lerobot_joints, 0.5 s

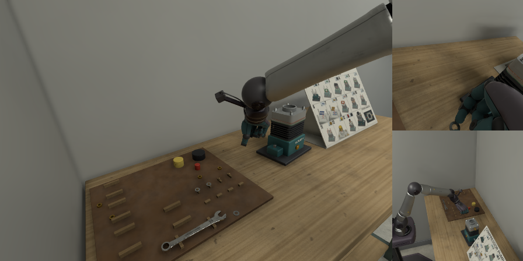R joints 6 28 23 94 -57 50 107, 618 25 105, 16 11 -98, 55 -83 0, 3, tips 18 33 107, 19 58 109, 6 44 64, -10 42 58, -22 42 52. Torso joints 594. Base. Camera 183 429 417, 82 -42 -40, -48 -87 -9
{"j1.pos": 6.0, "j2.pos": 27.9, "j3.pos": 22.7, "j4.pos": 94.0, "j5.pos": -57.3, "j6.pos": 50.4, "j7.pos": 107.1, "grip.pos": 3, "thumb_x.pos": 17.7, "thumb_y.pos": 33.0, "thumb_z.pos": 106.7, "index_x.pos": 18.8, "index_y.pos": 57.8, "index_z.pos": 108.7, "middle_x.pos": 6.2, "middle_y.pos": 44.4, "middle_z.pos": 64.4, "ring_x.pos": -9.7, "ring_y.pos": 41.6, "ring_z.pos": 57.8, "little_x.pos": -21.8, "little_y.pos": 41.5, "little_z.pos": 52.2, "t1.pos": 594.3, "forward.pos": 0.0, "left.pos": 0.0, "turn_left.pos": 0.0}

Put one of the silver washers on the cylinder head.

{"j1.pos": 33.2, "j2.pos": 24.4, "j3.pos": 32.6, "j4.pos": 87.8, "j5.pos": -37.6, "j6.pos": 38.7, "j7.pos": 57.5, "grip.pos": 0, "thumb_x.pos": 17.6, "thumb_y.pos": 37.5, "thumb_z.pos": 104.5, "index_x.pos": 19.5, "index_y.pos": 52.7, "index_z.pos": 106.2, "middle_x.pos": 6.2, "middle_y.pos": 44.4, "middle_z.pos": 64.4, "ring_x.pos": -9.8, "ring_y.pos": 40.9, "ring_z.pos": 58.1, "little_x.pos": -21.3, "little_y.pos": 40.7, "little_z.pos": 52.8, "t1.pos": 594.2, "forward.pos": 0.0, "left.pos": 0.2, "turn_left.pos": 0.0}
